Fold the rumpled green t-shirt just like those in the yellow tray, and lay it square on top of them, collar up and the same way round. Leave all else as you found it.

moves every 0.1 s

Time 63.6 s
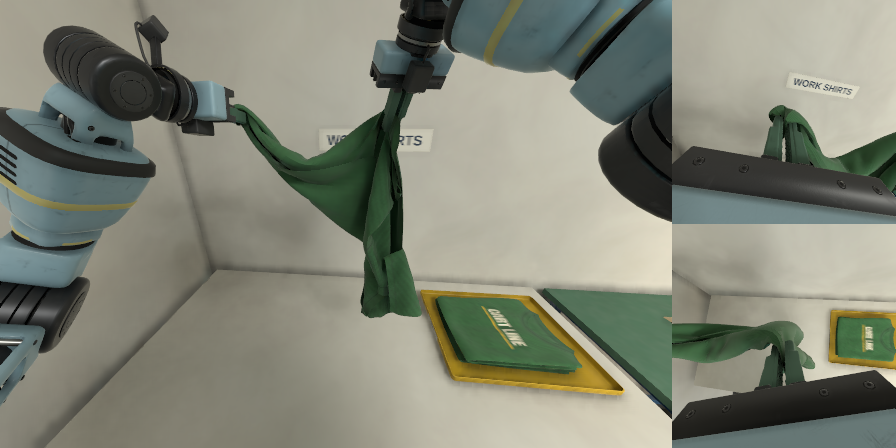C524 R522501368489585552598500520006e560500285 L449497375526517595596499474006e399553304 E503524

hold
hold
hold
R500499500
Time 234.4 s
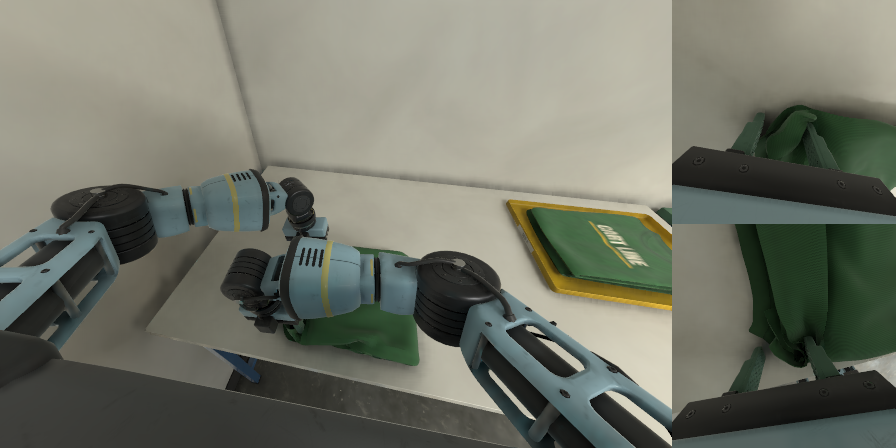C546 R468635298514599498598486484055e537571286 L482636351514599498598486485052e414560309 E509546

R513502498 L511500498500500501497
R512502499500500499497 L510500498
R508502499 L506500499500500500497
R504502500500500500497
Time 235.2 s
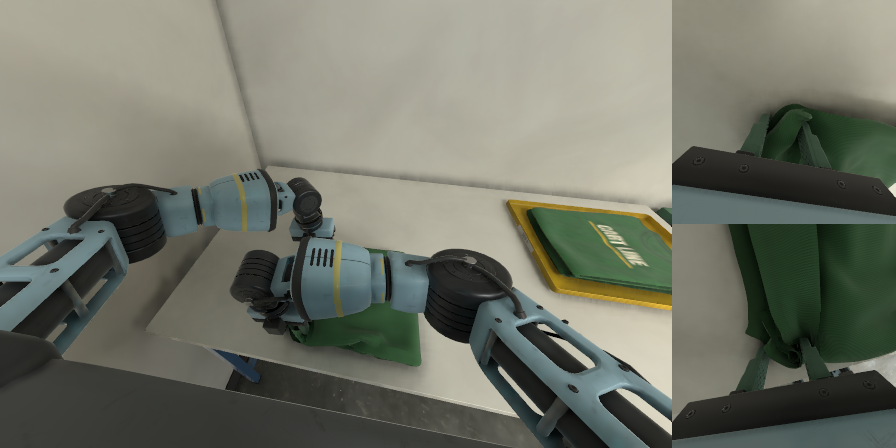C546 R473635297515599497598485485043e540571287 L486636350514599498598486485040e417560310 E509546

L500501500500500500497
R500501500500500501497
L499501501500500500497
R500502501500500500497
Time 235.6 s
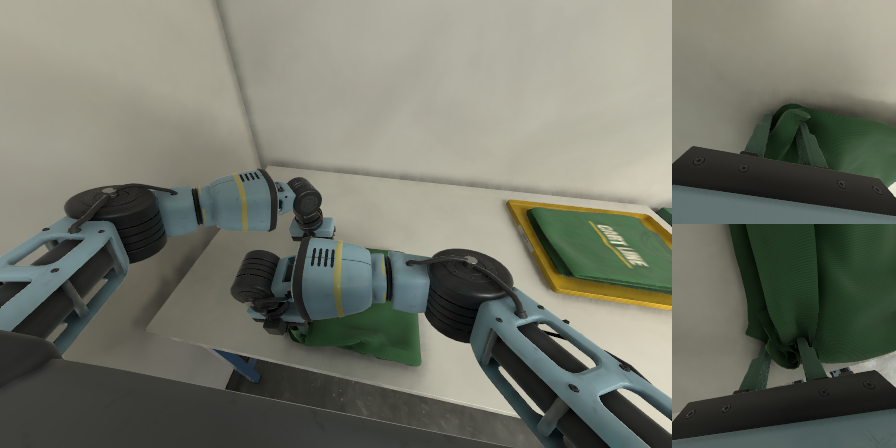C546 R473635297514599498598486485038e541571287 L486636350514599498598486485034e417560310 E509546

L499502500500500501497
R500502500500500500497
L500501500500500500497
R500502500500500501497
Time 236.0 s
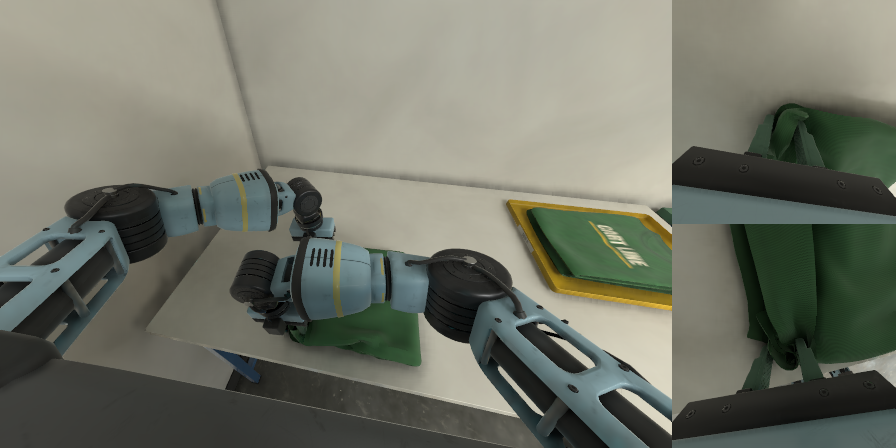C546 R473635298515599498598485485033e540571287 L486635350514599498598486485029e417560310 E509546

L499502500500500500497
R500502501500501500497
L499502500500500501497
R500502500500500501497
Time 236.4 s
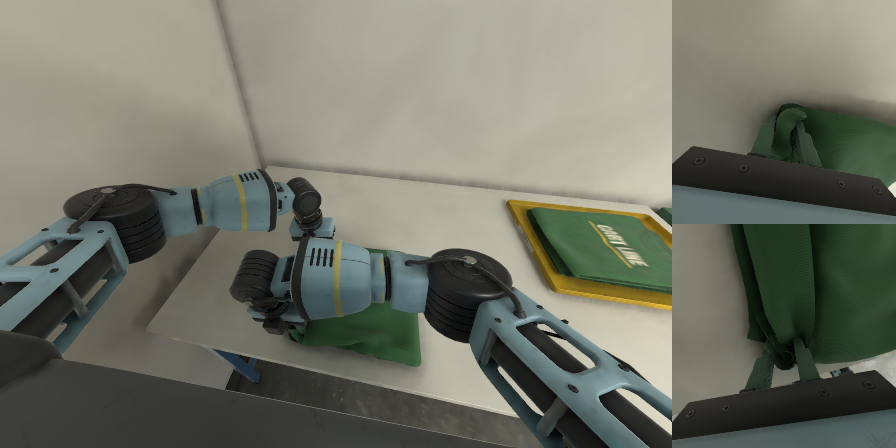C546 R473635298515599498598485484028e540571287 L486636350514599498598486485024e417560310 E509546

R500502500 L500502500500500501497
R500502500500500500497
R500502500500500500500 L499502500499500500497
R499502500500500501497
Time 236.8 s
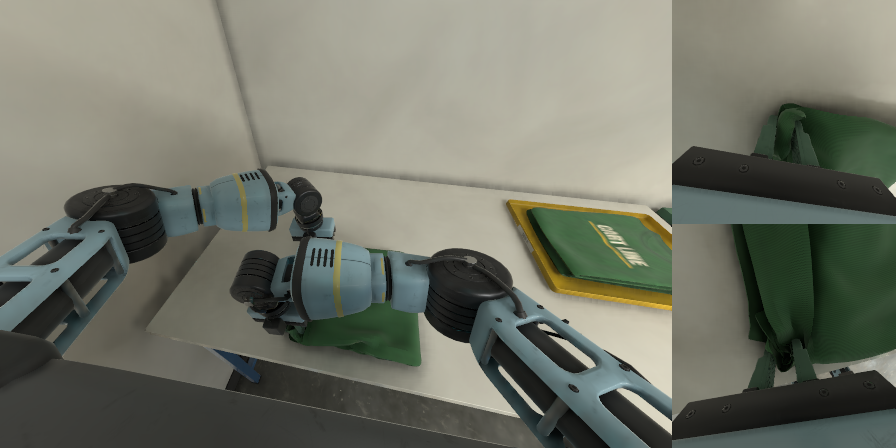C546 R473635298515599498598485485024e541571287 L486635350514599498598486485020e417560310 E509546

L499502500500500500497
R500503501500500500497
L500502500500500501497
R500502500500500500497
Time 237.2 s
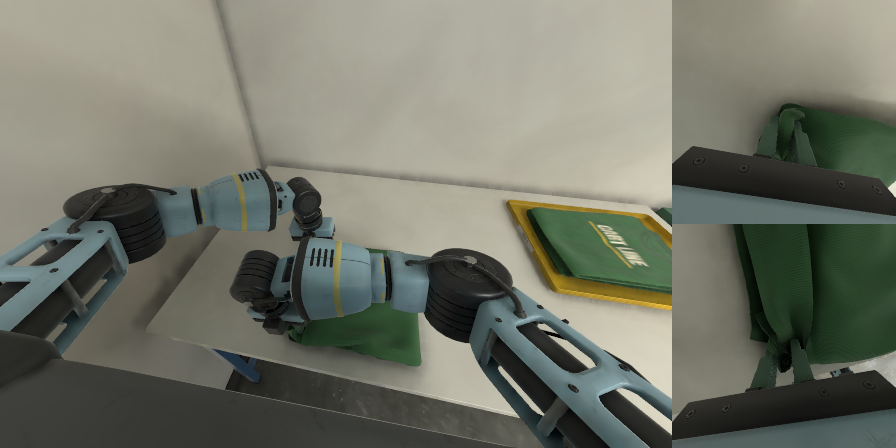C546 R473635298515599498598485485020e541571287 L486635350514599498598486485017e417560310 E509546

L500502500500500500497
R500503500500500501497
L499503500
hold
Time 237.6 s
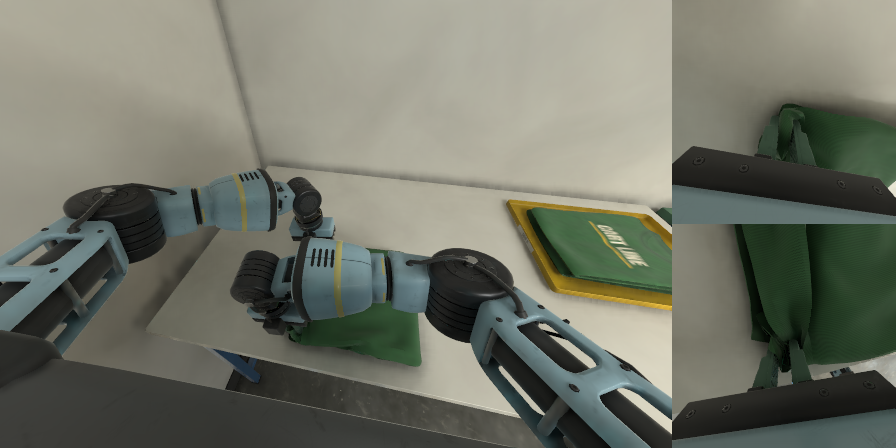C546 R473635298514599498598486485016e541571287 L486635350514599498598486485015e417560310 E509546

R500503500499500500500
hold
hold
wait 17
R500503500500500500497
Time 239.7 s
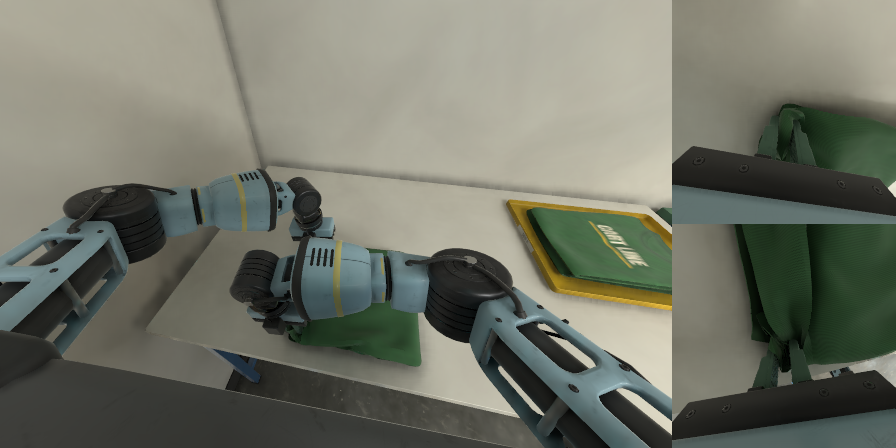C546 R472635298515599498598485485016e541571287 L486635350514599498598486485015e417560310 E509546

hold
hold
hold
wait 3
R501503501500500501495 L499502500499500501494
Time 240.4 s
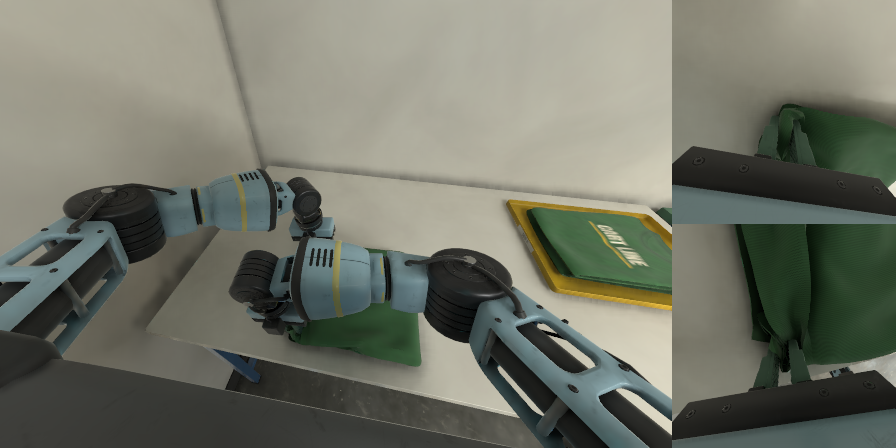C546 R472635298515599498598485485015e540571287 L486635350514599498598486485015e417560310 E509546

hold
R501503500500500500497 L500503500500500500496
hold
R500503500499500500497
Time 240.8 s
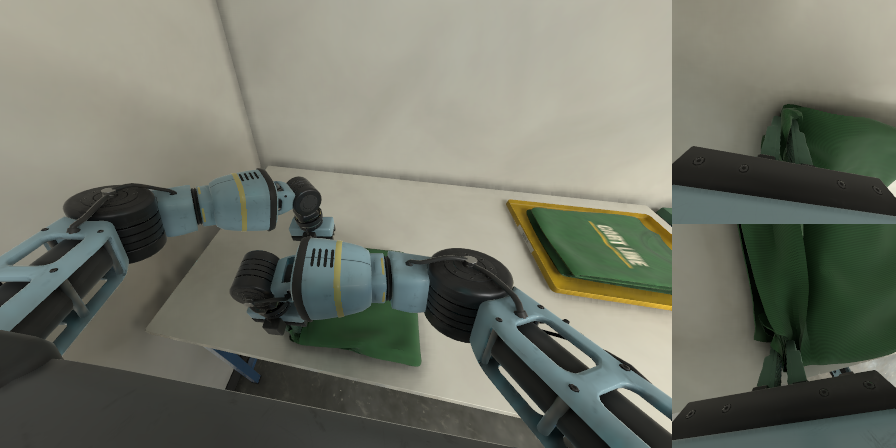C546 R473635298514599498598485485009e541571287 L486635351514599498598486485010e417560310 E509546

hold
L499503500500500501497
hold
R501503501500501500497 L499504500499500501497
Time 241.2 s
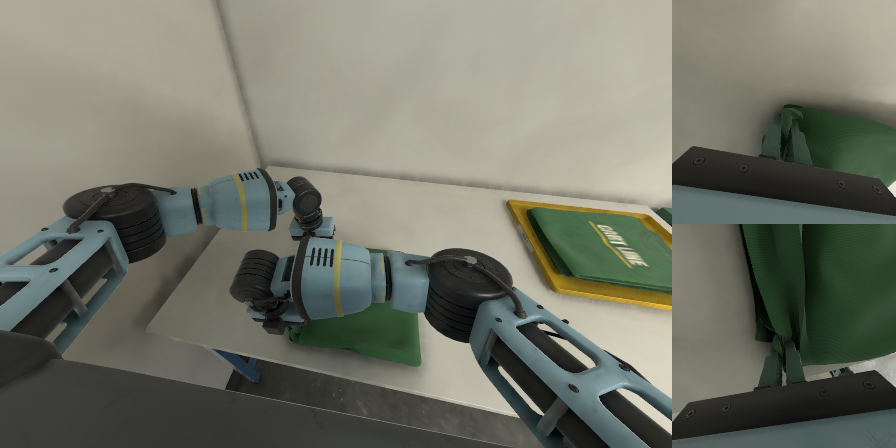C546 R472635298514599498598485485006e541571287 L486635351514599498598486485009e417560310 E509546

hold
R501503500500500500500
hold
hold
hold
